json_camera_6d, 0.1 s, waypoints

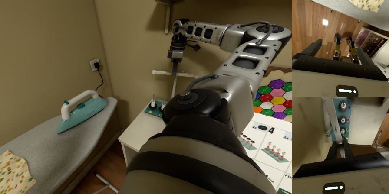R 153 -132 592, 0 81 58, -23 57 -79, 21. L -334 240 51, 0 81 58, 41 -53 74, 110. Base. Head -66 35. Camera 535, 0 -81 -58
{"right": {"position": [0.153, -0.132, 0.592], "rotation": [0.973, 0.130, -0.190, -0.230, 0.566, -0.792], "gripper": 0.021}, "left": {"position": [-0.334, 0.240, 0.051], "rotation": [-0.912, -0.238, 0.334, 0.410, -0.530, 0.742], "gripper": 0.110}, "base": [0.000, 0.000, 0.000], "head": [-1.148, 0.619]}

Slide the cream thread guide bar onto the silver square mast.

{"right": {"position": [0.153, -0.132, 0.592], "rotation": [0.973, 0.135, -0.185, -0.229, 0.564, -0.793], "gripper": 0.000}, "left": {"position": [-0.333, 0.241, 0.051], "rotation": [-0.912, -0.238, 0.334, 0.410, -0.529, 0.743], "gripper": 0.110}, "base": [0.000, 0.000, 0.000], "head": [-1.146, 0.619]}
